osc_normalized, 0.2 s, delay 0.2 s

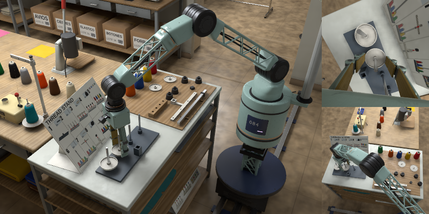R 841 -496 69, -1 0 -100, -47 -88 0, 82. Camera 1784 256 1155, -71 -40 -58, -48 88 0

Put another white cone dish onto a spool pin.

[0.000, 0.005, -0.007, 0.000, 0.000, 0.000, 0.18]
